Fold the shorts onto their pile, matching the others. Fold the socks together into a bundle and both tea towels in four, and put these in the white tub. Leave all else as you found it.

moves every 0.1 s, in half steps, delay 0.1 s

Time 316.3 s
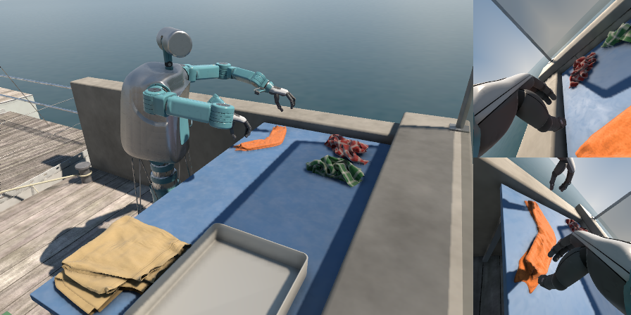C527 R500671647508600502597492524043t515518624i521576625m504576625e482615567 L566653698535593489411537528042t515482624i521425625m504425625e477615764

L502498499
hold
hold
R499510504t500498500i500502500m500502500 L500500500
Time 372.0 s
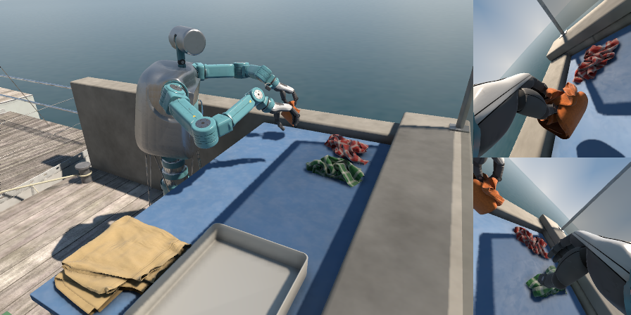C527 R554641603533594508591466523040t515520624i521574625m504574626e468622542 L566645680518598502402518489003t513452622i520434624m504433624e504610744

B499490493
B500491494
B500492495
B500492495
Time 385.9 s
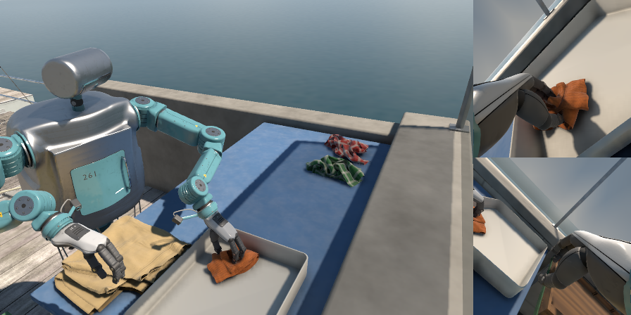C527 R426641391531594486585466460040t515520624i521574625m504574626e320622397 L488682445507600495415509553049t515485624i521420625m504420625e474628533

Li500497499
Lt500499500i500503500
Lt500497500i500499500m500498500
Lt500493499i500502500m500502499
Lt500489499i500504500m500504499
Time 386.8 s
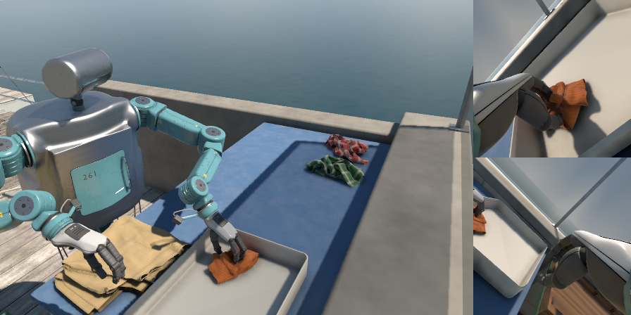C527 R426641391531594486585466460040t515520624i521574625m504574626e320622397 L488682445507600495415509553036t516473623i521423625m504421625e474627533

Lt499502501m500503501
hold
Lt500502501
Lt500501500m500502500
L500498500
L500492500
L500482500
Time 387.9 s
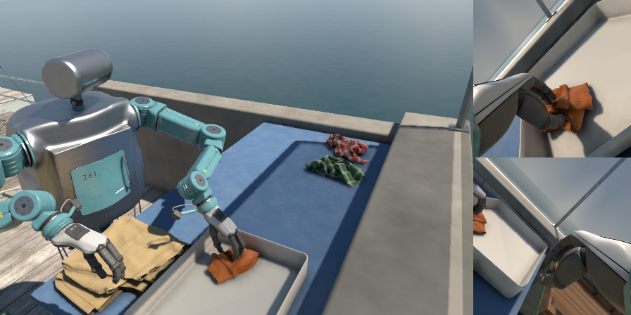C527 R426641391531594486585466460040t515520624i521574625m504574626e320622397 L488676445508600495416509553036t515476624i521424625m504425625e474625534

L501446504497504495500
L503444511496506493500t500506500m500496500
L503442518494506492500e515470525
L504444522494506492500
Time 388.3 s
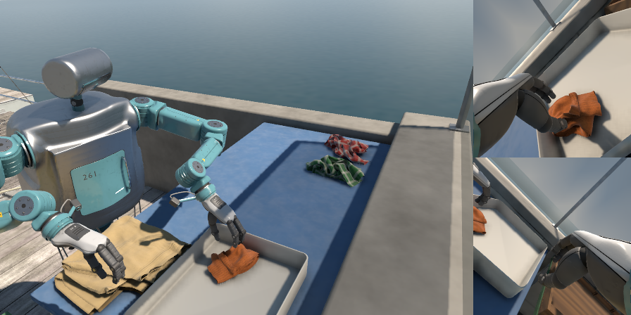C527 R426641391531594486585466460040t515520624i521574625m504574626e320622397 L488664447512599492418515555051t515486625i521420625m504420625e477619538

L506444529494506492500
L507450533495506494500
L507456533495506494500
L506462529497504495500
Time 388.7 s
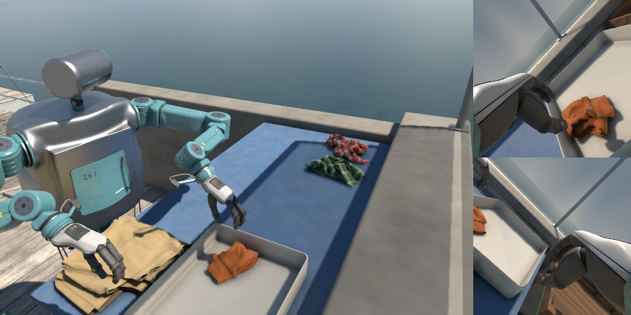C527 R426641391531594486585466460040t515520624i521574625m504574626e320622397 L490653452517598488421521558052t515487625i521420625m504420625e480616544

L507468527497504495500
L504476522
L503484518499502498500
L503490509
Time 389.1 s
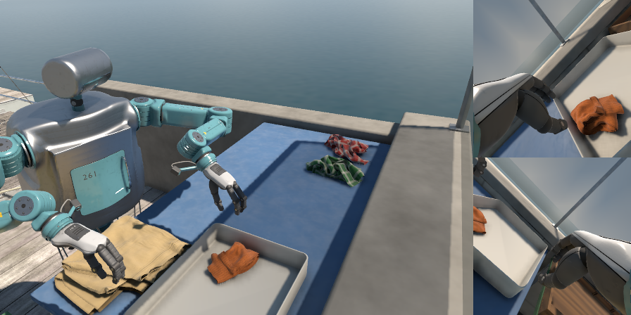C527 R426641391531594486585466460040t515520624i521574625m504574626e320622397 L491646458520597485424525559052t515487625i521420625m504420625e481613552

hold
hold
hold
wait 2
L499500502
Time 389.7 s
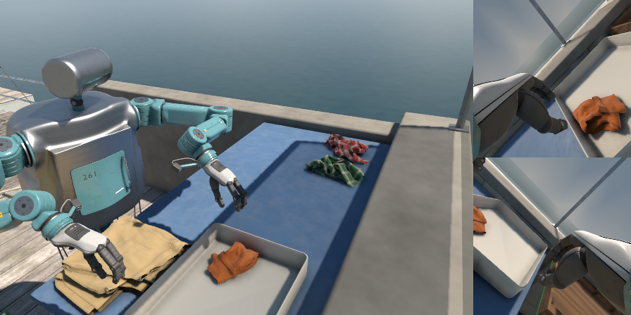C527 R426641391531594486585466460040t515520624i521574625m504574626e320622397 L491645459520597484424525560052t515487625i521420625m504420625e482613552

hold
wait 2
B500502501
B501507503
L502500501 B502513505
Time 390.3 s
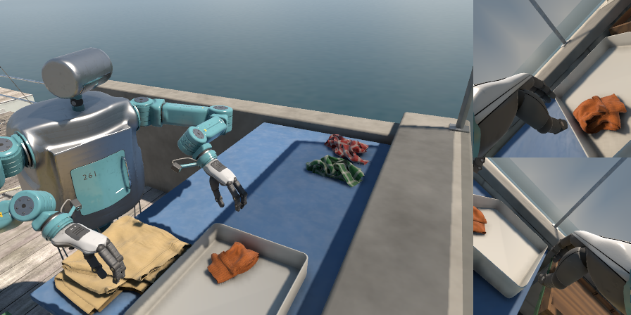C527 R427641391531594486585466460040t515520624i521574625m504574626e321622397 L492645460520597485424525559052t515487625i521420625m504420625e482613554

B503520508
B504527511
B505533514
B506539516
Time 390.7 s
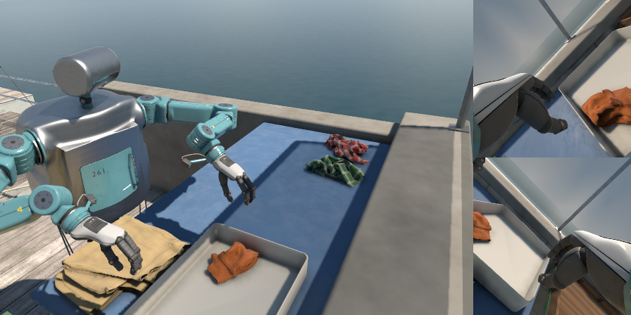C527 R438641400531594487586466463040t515520624i521574625m504574626e334622404 L501645470521597485422525557052t515487625i521420625m504420625e490613565

B507545518
B508550520
B508554523
B508558524
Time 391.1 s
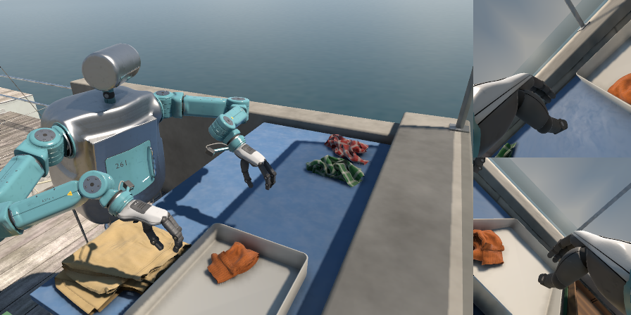C527 R458641416532594488588466467040t515520624i521574625m504574626e351622414 L517645489521597486419525553052t515487625i521420625m504420625e500613582

B509562526
B509565527
B510567528
B510569528
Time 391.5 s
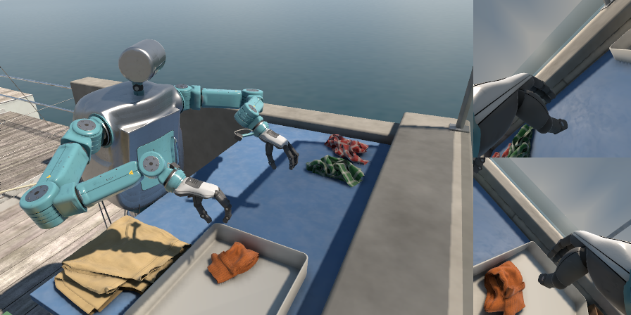C527 R491641447533594491591466475040t515520624i521574625m504574626e389622438 L543645526522597488415525546052t515487625i521420625m504420625e520613621

B510570529
B509571529
B509570529
B510569529
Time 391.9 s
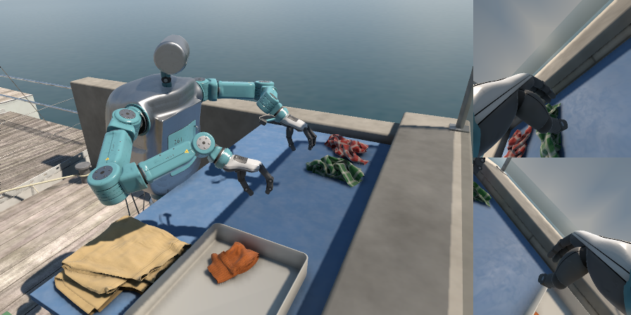C527 R517641477533594494592466482040t515520624i521574625m504574626e412622457 L563645560523597490412525539052t515487625i521420625m504420625e531613648

B510567528
B509565527
B509562526
B509559524
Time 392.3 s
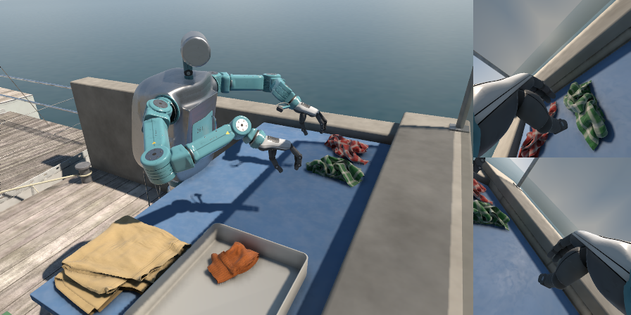C527 R546641517534594497594466491040t515520624i521574625m504574626e447622489 L584645603524597492408525530052t515487625i521420625m504420625e544613692

B508555522
B507550521
B506544519
B506538516
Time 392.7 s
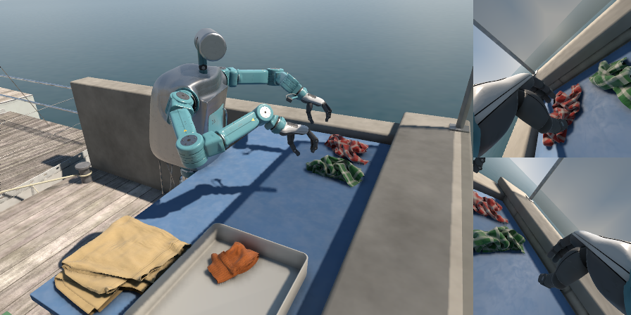C527 R562641543534594499594466497040t515520624i521574625m504574626e462622506 L595645632525597494406525525052t515487625i521420625m504420625e549613713

B505533513
B504527511
B503520509
B503513506
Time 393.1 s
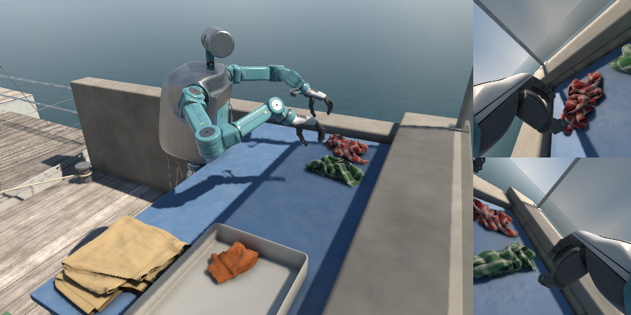C527 R574641564534594500594466501040t515520624i521574625m504574626e476622523 L602645654525597495405525520052t515487625i521420625m504420625e553613734

B502507503
hold
hold
Ri500499500m500499500 L499500498t500498500i500501500m500501500
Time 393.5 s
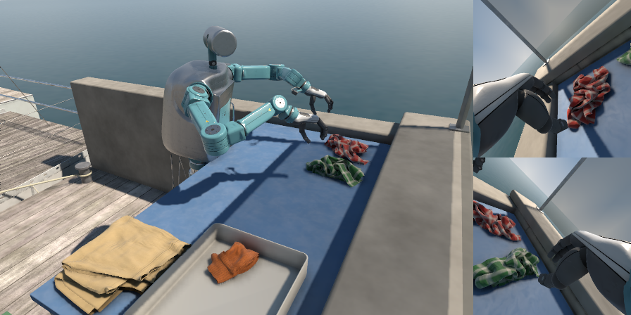C527 R576641567534594501594466502040t515520624i521574625m504574626e478622525 L604645658525597495405525520052t515487625i521420625m504420625e553613737

R507502498499502502500t500505500i500495500m500494500 L496500493500502500500t500492500i500506500m500506500
R512502495i500495500 L492502485499504502500t500488500i500512500m500512500
R519502491501504504500i500495500m500494500 L487502473501508502500t500491499i500505500m500503500
R524504488501508504500t499500500i500499500m500499500 L484502464501510502500t500499500m500501500
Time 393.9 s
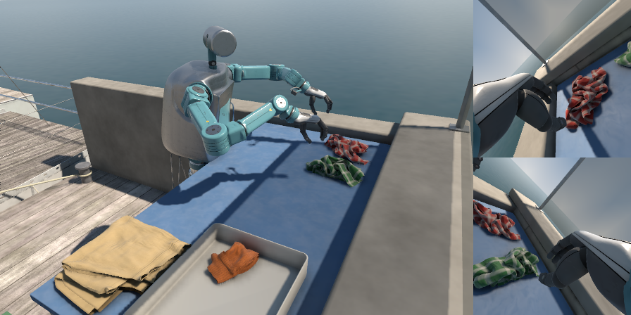C527 R577642566533594500594467501032t516523624i521571626m504570626e479622526 L603645656524597495405525521040t515480625i521425625m504425626e554613735

R531508486500510506500t500506499i500495499m500497499 L480504454501512502500t500498500i500503500m500503500
R536512484500510506500t500501500i500498500m500499500 L477506445501514502500t501491498i500508499m500506499
R543516482502512509500t500503499i500497499m500498499 L471510435501516504500t500499500i500501500m500502500
R548518479502514509500t500509498i500494499m500497499 L469516430501518504500t500497499i500502499m500502499e509500450
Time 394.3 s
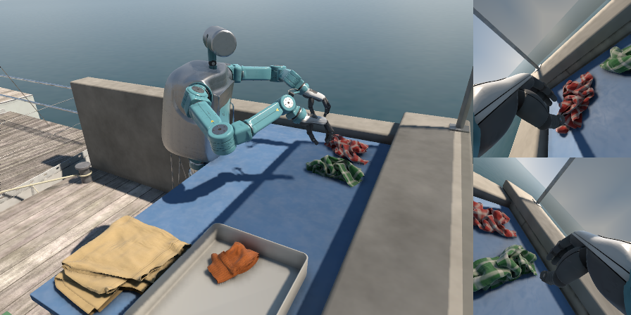C527 R584644563528596499596472494025t515527624i521566625m504566625e487623530 L598646644522597493408523531026t516472624i521432625m504431625e556614727

R548522479501514511500t500500501i500501500m500501500 L467520428501520504500t501489497i500507498m500505498
R548524481499514510500t500498501i500502501 L469520428503520505500t500498500i500502500m500501500
R545526482499514510500m500502501 L469520428503518505500t500493499i500505500m500503500
R545528482502514509500 L471522429501518504500t499508502i500496501m500498501
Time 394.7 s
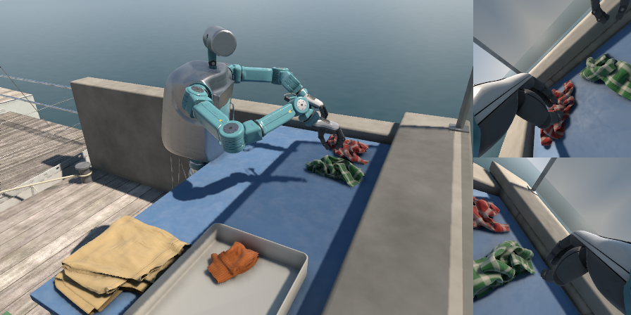C527 R594649559520598497597480484023t515528624i521566625m504567625e497623536 L591650629517598493412518544018t516468623i521435624m504433624e557615715

R545530482502514509500 L473526431502518507500i500496501
R544534484502514509500 L474530432504516507500e496504443
R542540485502514509500 L474534432504514507500
R540544485503512509500 L476538434505512506500
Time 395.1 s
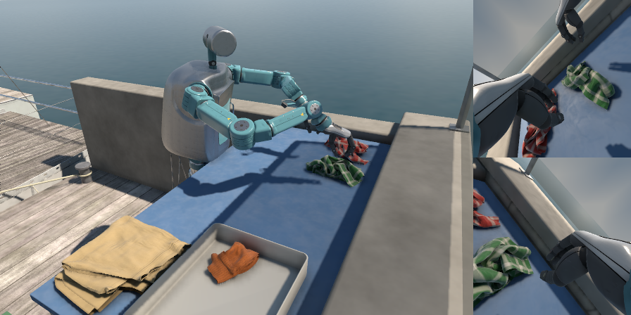C527 R603656555512599497596487474025t515527624i521567626m504567625e506624544 L585656614511599493417513555027t515474624i521432625m504432625e556617703

R535542488503512509500 L478540441505512506500
R530538490502510507500 L482538449503510505500
R525532493501508504500 L485534458503508505500
R521528494501508504500 L489528467503506505500
